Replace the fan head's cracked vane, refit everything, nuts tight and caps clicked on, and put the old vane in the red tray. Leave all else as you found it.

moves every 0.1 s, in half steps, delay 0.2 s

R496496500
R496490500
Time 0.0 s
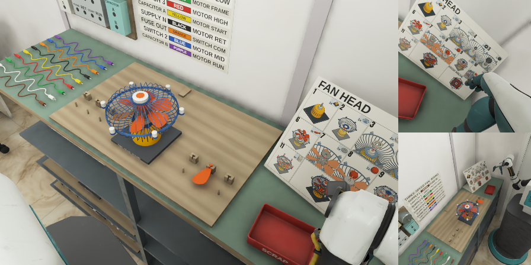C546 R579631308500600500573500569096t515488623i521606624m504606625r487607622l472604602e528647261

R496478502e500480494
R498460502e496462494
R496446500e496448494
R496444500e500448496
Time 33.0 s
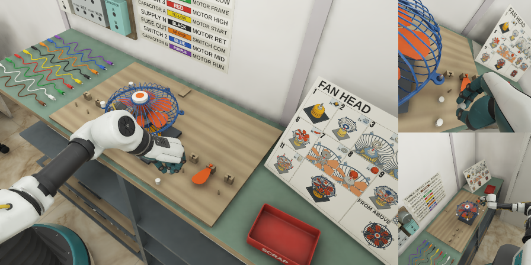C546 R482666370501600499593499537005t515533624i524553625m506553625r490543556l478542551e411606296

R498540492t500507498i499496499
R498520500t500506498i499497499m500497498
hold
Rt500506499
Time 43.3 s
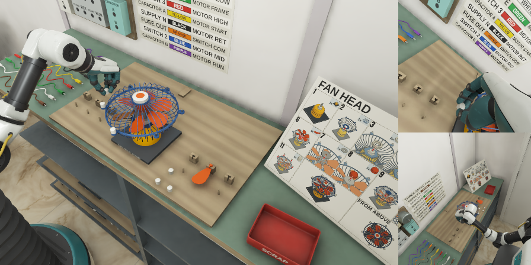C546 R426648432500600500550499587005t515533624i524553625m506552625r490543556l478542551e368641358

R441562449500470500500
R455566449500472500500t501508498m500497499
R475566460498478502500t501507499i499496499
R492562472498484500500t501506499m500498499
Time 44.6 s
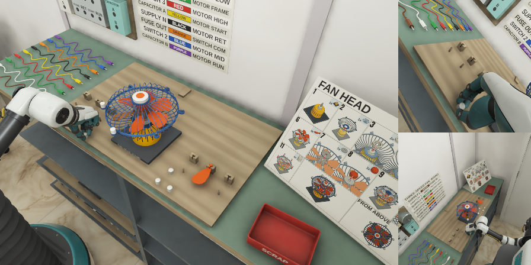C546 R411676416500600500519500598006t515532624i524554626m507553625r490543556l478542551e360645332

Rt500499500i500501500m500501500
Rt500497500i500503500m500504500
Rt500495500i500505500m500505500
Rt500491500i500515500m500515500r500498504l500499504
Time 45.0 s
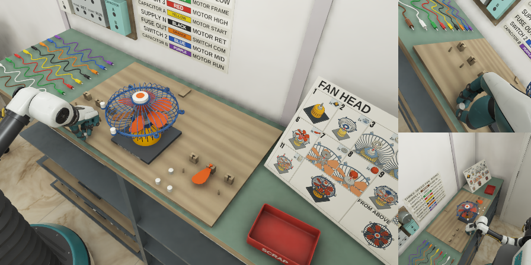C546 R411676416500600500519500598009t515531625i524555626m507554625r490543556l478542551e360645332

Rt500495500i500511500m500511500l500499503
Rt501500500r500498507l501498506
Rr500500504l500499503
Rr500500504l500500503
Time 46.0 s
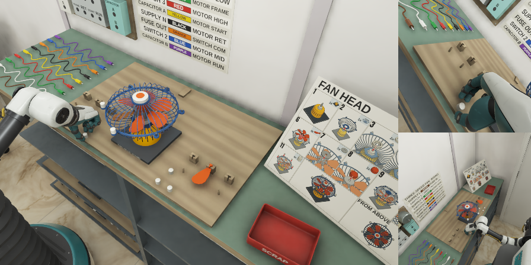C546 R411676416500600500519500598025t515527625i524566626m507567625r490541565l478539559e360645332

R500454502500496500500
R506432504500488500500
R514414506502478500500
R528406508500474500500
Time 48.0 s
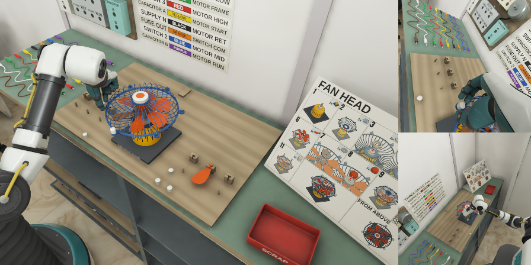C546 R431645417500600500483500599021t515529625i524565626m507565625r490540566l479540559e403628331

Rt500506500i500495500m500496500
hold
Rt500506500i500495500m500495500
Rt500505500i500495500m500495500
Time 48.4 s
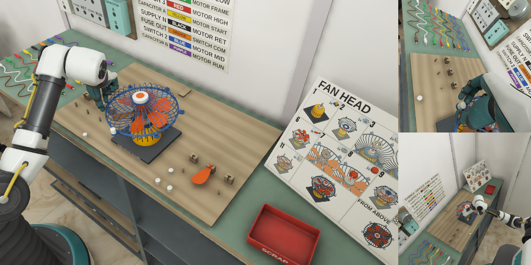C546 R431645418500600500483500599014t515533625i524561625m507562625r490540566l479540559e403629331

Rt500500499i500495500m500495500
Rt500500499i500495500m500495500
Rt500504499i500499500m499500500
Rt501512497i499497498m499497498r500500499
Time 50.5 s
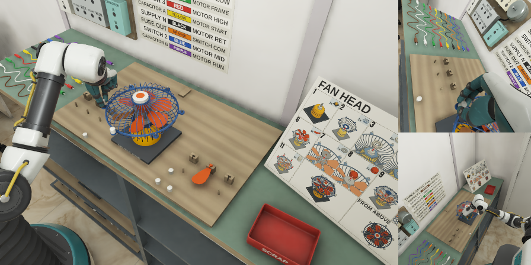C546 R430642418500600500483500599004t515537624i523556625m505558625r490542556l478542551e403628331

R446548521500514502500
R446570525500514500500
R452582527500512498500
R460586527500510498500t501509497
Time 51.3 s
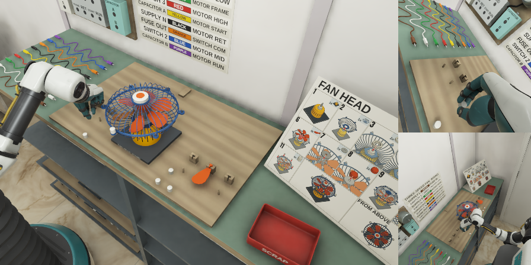C546 R413667427499600501499499600005t514537624i523556625m506558625r490543556l478542551e368643345

R496528502t501510497
hold
hold
hold
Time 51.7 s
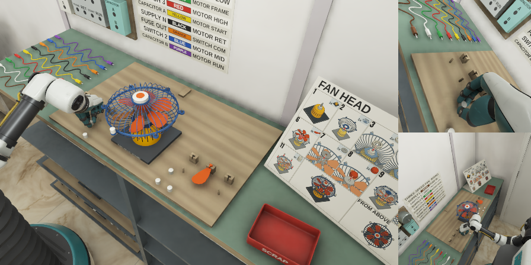C546 R411676428500600500501500600005t514537624i523556625m506558625r490543556l478542551e364644345

Rt501507498i499497499m500495498
Rt500503499i500499499m500498499
Rt500499500i500501500m500501500
Rt500497500i500503500m500503500
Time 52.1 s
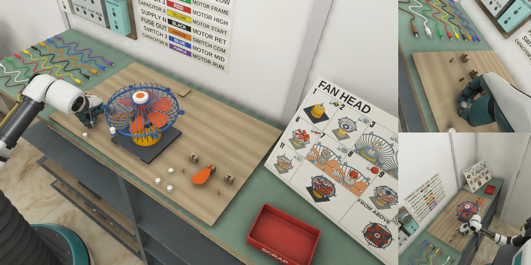C546 R411676428500600500501500600005t514537624i523556625m506558625r490543556l478542551e364644345

Rt500495500i500505500m500505500
Rt501490500i500510500m500509500r500500503l500499502
Rm500506500r500499504l501498505
Rt501495500i500505501r500498507l500499504
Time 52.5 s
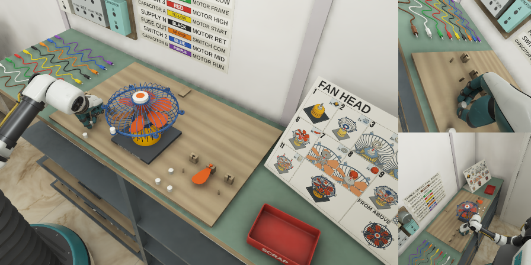C546 R411676428500600500501500600013t514533624i524560625m506562625r490543556l478542551e364644345

Rr500499504
Rr500501503l501498503
Rr500500502l501498503
Rr500500502l501499503
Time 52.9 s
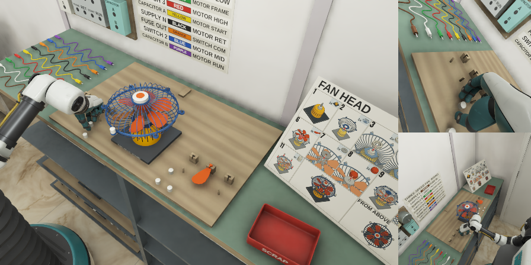C546 R411676428500600500501500600025t515527624i524567626m506567625r490541562l478540556e364644345

hold
Rm501500500r500500501
R500494500r500499501
R500476500500498500500l500500501
R502456496500494500500r500499501
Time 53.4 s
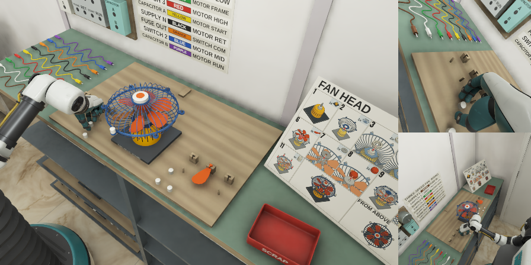C546 R411676428500600500501500600025t515527624i524567626m506567625r490541565l479539559e364644345

R508438486498482502500
R518428474496470504500
R525422466496464504500
R529422462496462502500
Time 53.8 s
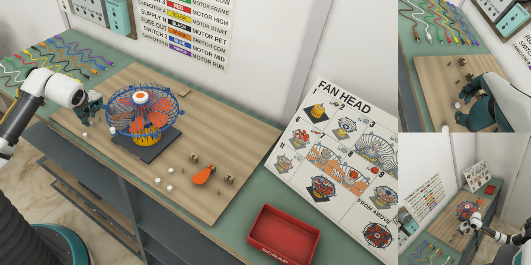C546 R413666426499600500492500600025t515527624i524567626m507567625r490540566l479539560e375642343

R529426460496462502500
R531432461494462502500
R533440459496464500500
R535446459498464500500
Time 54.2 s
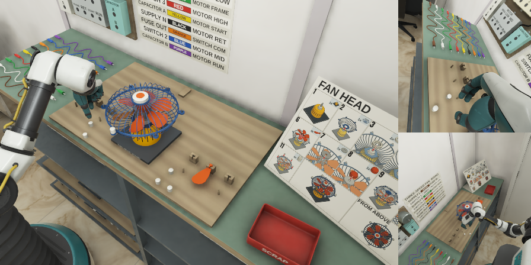C546 R419651418499600496465503594025t515527624i524567626m507567625r490540566l479539560e397632335

R539452457498462500500
R541460457500462500500
R545470455502462500500
R547476453502462502500
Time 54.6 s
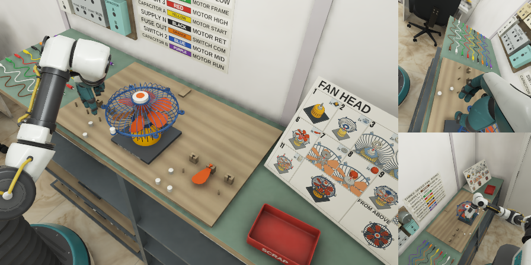C546 R428640408501600494440505580025t515527624i524567626m507567625r490540566l479539560e413619327

R547486451502464502500
R543494451504464502500
R537502455506464502500
R529508462506470504500
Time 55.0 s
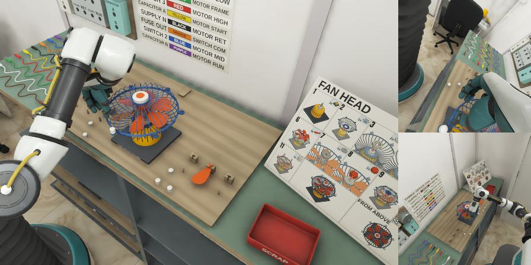C546 R438637398501600497421503561025t515527624i524567626m507567625r490540566l479539560e421608322

R514506478504482502500
hold
R498498500
R498498500498500500500
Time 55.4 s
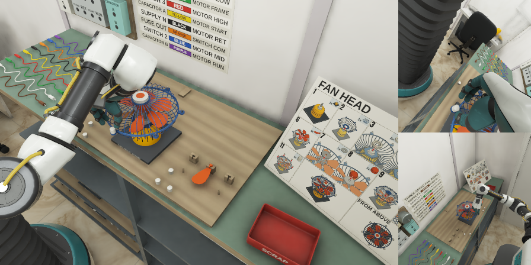C546 R443638392500600501411499545025t515527624i524567626m507567625r490540566l479539560e422606320

hold
hold
R496510502i500499500
R496524504t500506499i500496499m500498499r500500499l500501499
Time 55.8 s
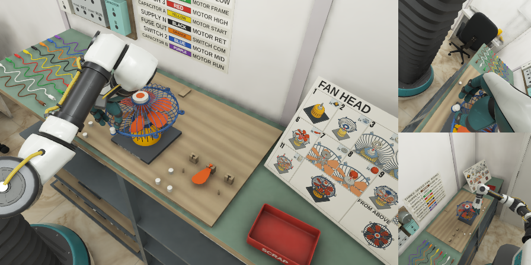C546 R443638392500600500411500545025t515527624i524567626m507567625r490540566l479539560e422606321

R496528504t500502500i500498500m500498500r500501500l500501500
R496524502t500507499i500496499m499497499r500500499l500500499
R496514500t500499500i500501500m500499500r500500501l501500500
hold
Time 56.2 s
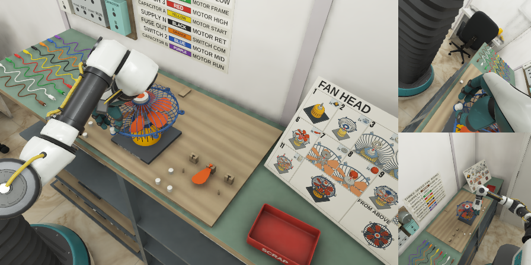C546 R443643392500600500411499545020t515530624i524564625m507566625r490540566l478539559e420609322

Rt500497501m500500501
Rt500503501i500496500m500497501
Rm500496500
Rt500505500i500495500m500495500
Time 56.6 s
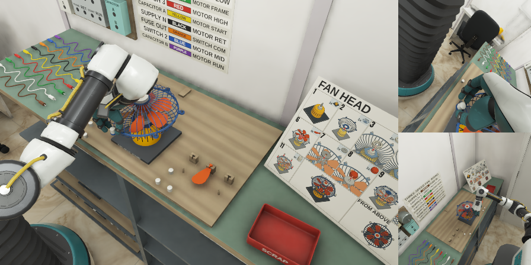C546 R443645392500600500411500545021t515529624i524565625m506565625r490540566l479539559e420610322

Rt500506500i500495500m500495500
Rt500501499i500496500m500495500
Ri500495500m500495500
Ri500495500m500499500
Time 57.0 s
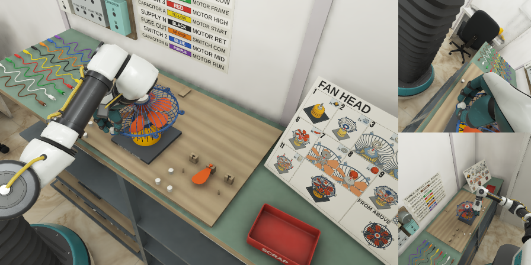C546 R443645392500600500411500545010t515534625i524558625m506559625r490540566l479539559e420610322

Ri500495500
Rt500503500i499499500m500497499
Rt501511497i499496498m499493497r500500498l500500499
Rt502515495i498494497m499492496r500500497l500500497
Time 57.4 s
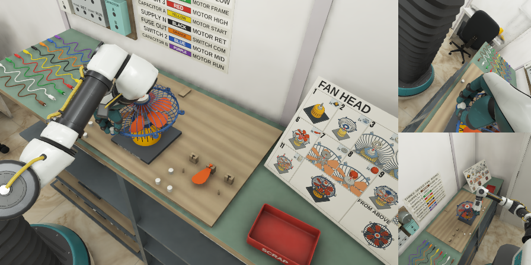C546 R443645392500600500411500545008t515533624i524554626m507558626r490540566l479539559e420610322

Rm499493497
Rt501514496i498493498m500492497r500500497
R498494502r500500497l501501498
R498492502t501513496l501501498
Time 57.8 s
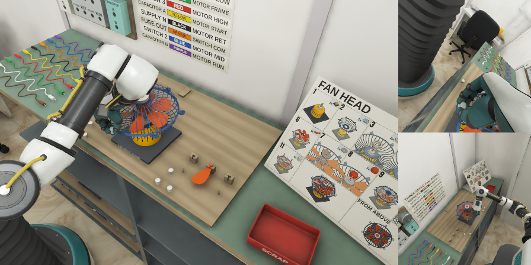C546 R443645392500600500411500545005t515535624i523554625m506556625r490540563l479539556e420610322

R498490502i499493497r500500497l501501498
R498488502t501514495m499491496l500500498
R498488500t502516494i498492496m499490495r500501497l500500498
R498486500t502518493i497491496m499489494l500500498
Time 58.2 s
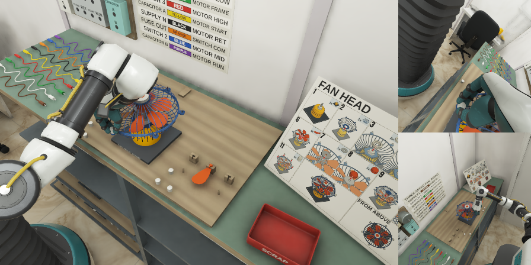C546 R443644392500600500411499545005t515535624i524554626m507556626r490540560l479540554e420609322

R498492500t501513496i498494498m499492496r500501498l500501498
Rr500501498
hold
Ri498493497r500501499l500501499
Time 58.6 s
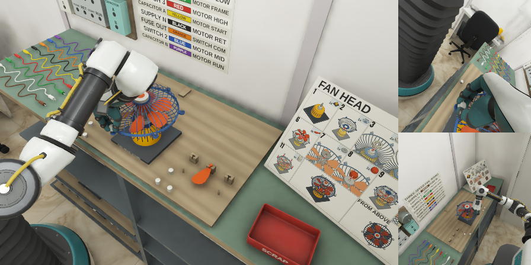C546 R443643392500600500411500545004t515535624i524554626m506555625r490541557l479541552e420609322

R496496502
R490484504t500510496i499494497m500494497r499501499
R480472512498500498500t500509497i499495498m500495498r499501499
R456474527498502498500i499496498
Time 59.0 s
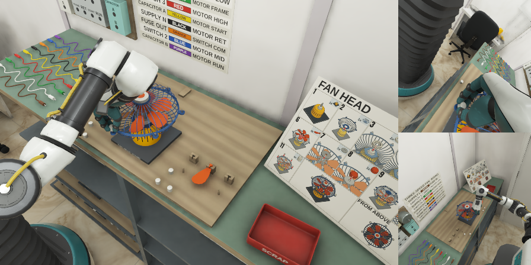C546 R443642392500600500411500545004t515535624i524554625m506555625r490542556l478542551e420608322

R431486543498504500500t500509498m500496498r500501500
R421508553500504500500t500508498i499496499
R419530559502504500500i499496499
R425550559502506500500
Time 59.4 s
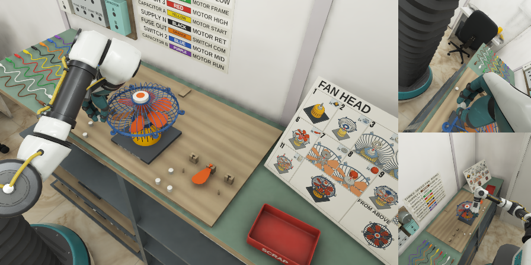C546 R430640400500600499412501547005t515535624i524554625m506556625r490543556l478542551e416615327

R429560559502506500500
R431564557502506500500
R431566555502508500500t500509497m499495498
R429566553502508500500t500510497i499495498
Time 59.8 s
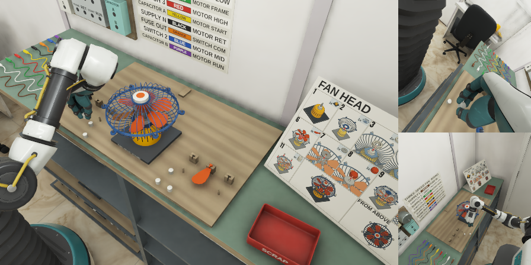C546 R415653413500600500414500551005t515535624i524554625m507556625r490543556l478542551e399631341

R431566551500508500500t500511496m500494497
R439562543498508500500m500494497
R451556533498508498500
R470548519
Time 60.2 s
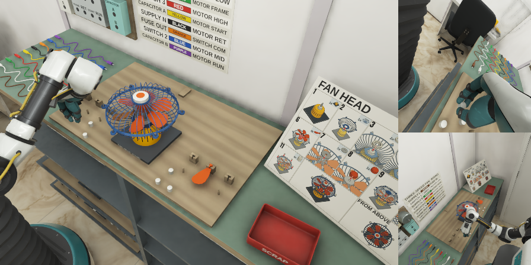C546 R401667424499600500417499556004t515535624i524554625m506556625r490543556l478542551e378640353

R486538508
R496520500t499508498m500495498
Rt499506498i499497499m500496498
hold
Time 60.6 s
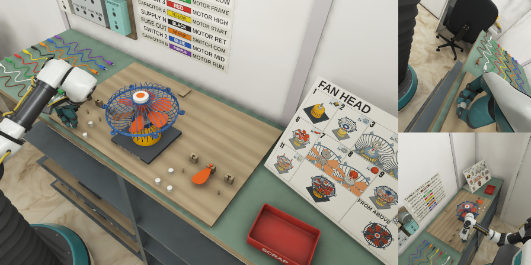C546 R397676426500600500418500558004t515535624i524554625m506556625r490543556l478542551e371641355

hold
R498498502500502500500t500506499i499498499m500497499
Rt500502500i500499500m500499500
Rt500499500i500501500m500501500
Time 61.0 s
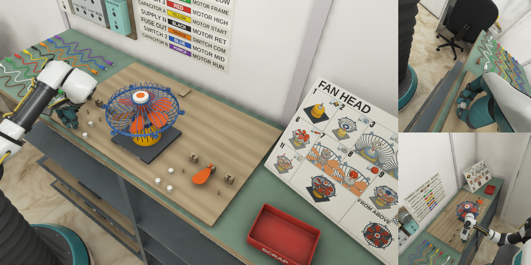C546 R397676426500600500419500558005t515534624i524554625m506556625r490543556l478542551e371641355

Rt500497500i500503500m500503500
Rt500495500i500505500m500506500
Rt500490500i501514500m500512500r500498503l500498504
Rt500489500i500512500m500512500r500497504l500499503
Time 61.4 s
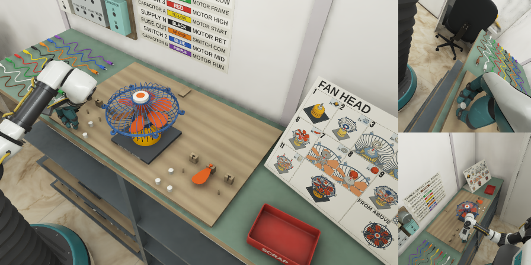C546 R397676427500600500419500559010t515532624i524556625m506558625r490543556l478542551e371641355

Rt500490500m500506500r500499505l501498506
Rt500495500i499502500m500501500r500499503l500500503
R498496500t500502500i500501500m500501500r500500506l501499505
Rt501509500i500498500m500498500
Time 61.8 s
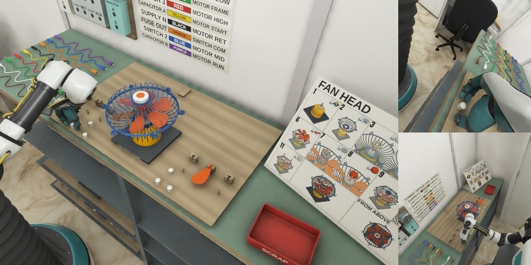C546 R397676427500600500419500559032t515521624i524568625m506568625r490541561l478540556e371641355

Rt501513498i500496499m500496499r500500501l501499500
Rt501513497i499494499m500495498r500500497l501500497
Rt500498500i500501500m500500501r500500501l500500501
Rt499494502m500502501r500500502l500500502
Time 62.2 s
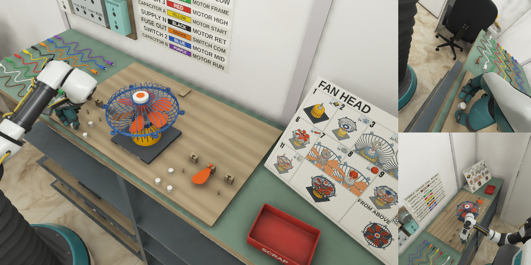C546 R397676427500600500419500559017t516533623i523564624m506565624r490540564l479539557e371641355

Rr500500502l500500502
Rr500500501l500500501
hold
R498494500
R498482500
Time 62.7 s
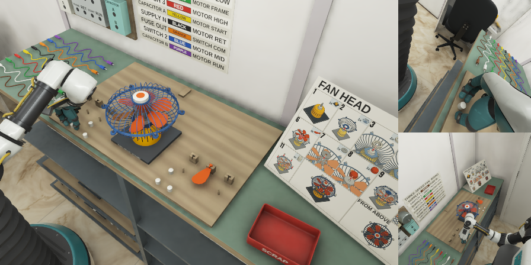C546 R397676427500600500419500559025t515527625i524567625m506567625r490540566l479539559e371641355

R500468500
R506458502498508498500
R512454502498516498500
R516458502496518500500
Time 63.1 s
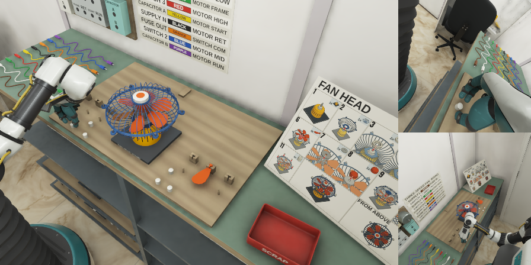C546 R398670427500600500420501560025t515527625i524567625m506567625r490540566l479539560e372641355

R514466502496514500500
R508478502498508498500
hold
hold
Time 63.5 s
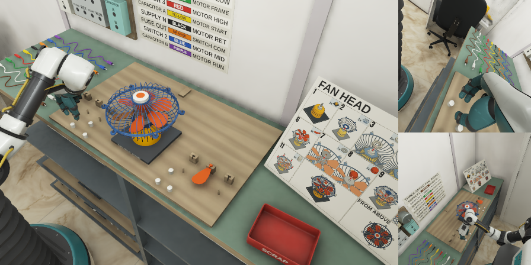C546 R401664427501600497427502568025t515527625i524567625m506567625r490540566l479539560e375640356

R498498500
hold
Rt500496501i500505502m500497498
Rt500484502i498515503m499484486
Rt500473501i496526502m499479469
Rt501470498i495531497m500480460
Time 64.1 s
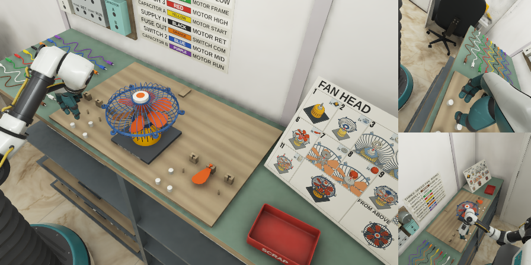C546 R401664427501600497427503568028t515525625i524570626m506565624r490540566l479539560e375640356

Rt501478497i495522496m501491468
Rt500485497i495512496m501499481
Rm500501491
hold
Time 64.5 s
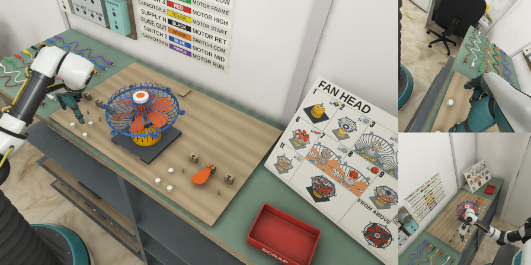C546 R401664427501600497427503568063t515493624i518600626m506542581r490540566l479539560e375640356

Rm500500498
R500494500500504500500t500505501i499494501
R518474498500514500500t500515501i499488501m500500499
R536454495500526498500t500515500i500489500
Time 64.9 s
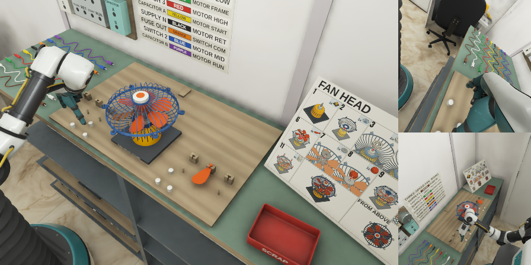C546 R401664427501600497427503568070t515488623i515603625m506543575r490540566l479539560e375640355

R548442493498534498500t500512496
R552440493498538500500t500510491i500493490
R554440493500540498500t501511486i501489485
R554442493500538498500t501508497i500495498m500500499l500500499
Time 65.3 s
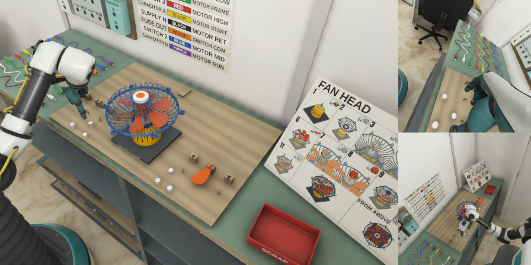C546 R410654426501600496442504582047t515505622i515590625m506543574r490540566l479539560e385637351

R556446493500538498500t500499499i500500496m501500500l501500500
R558450491500538498500t500500496i500499495
R562454489500538498500t499503494i500497496m500500499
R564460489502538498500t499501496i500499495m499500500
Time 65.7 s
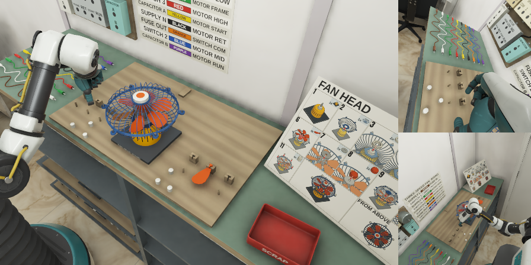C546 R423643424501600496469504595035t516512616i515582617m506543574r490540566l479539559e397632346

R568466487502538498500t499500501i500499499
R568470487502538498500t500502501i500496498m500500499r500500498l500500499
R570472485502538498500t500499500i500501500m500500501r500500501l499500500
R570476483502538498500t500502499i500498499m500500499r500500499l500500499
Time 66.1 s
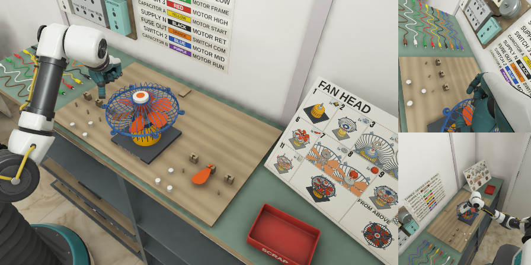C546 R437635421501600496496504600032t515514611i515579611m506543574r490540566l479539559e406626340

R564480483502538498500t500499500i500502500m500500501r500500501l500500501
R558488483504538498500t500502499i500498499m500500499r500500499l501500499
R550498483504536498500t501505499i501495499m500500497r500500497l500500497
R540508485502534500500t501506499l501500497
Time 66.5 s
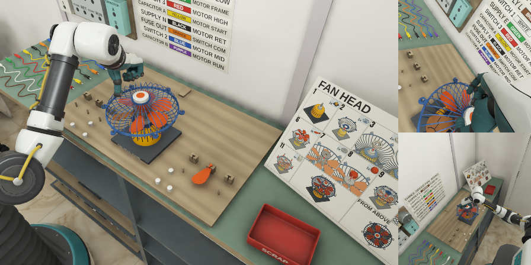C546 R452631418500600498525502597031t515515611i515578610m506543574r490540566l479539559e412621336

R522506492502522500500t500497499i499503500m500500502r500500502l500500502
Rt500496498i499505499m500500503r500500502l500500502
Rr500500502
R496496500t500498499r500500501l500500501
